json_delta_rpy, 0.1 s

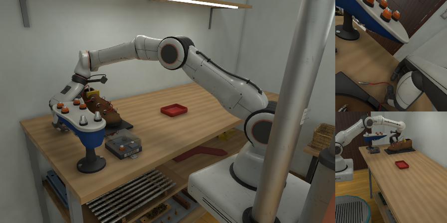R 660 413 6, 3 -6 -100, -27 96 -7, 6, tips 24 47 154, 25 86 156, 9 62 104, -14 57 93, -30 55 83. Base. Camera -253 597 445, 75 -55 -37, -58 -82 4

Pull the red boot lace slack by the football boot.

{"arm": {"position": {"x": 0.1, "y": -0.2, "z": -2.2}, "rotation": {"roll": 0.0, "pitch": -0.1, "yaw": 0.2}, "grip": 0.01, "index": {"index_x": 0.1, "index_y": 1.2, "index_z": 0.9}, "middle": {"middle_x": 0.0, "middle_y": -0.1, "middle_z": 2.8}, "ring": {"ring_x": 0.0, "ring_y": -0.1, "ring_z": 2.4}, "little": {"little_x": -0.5, "little_y": -0.3, "little_z": 2.0}}}
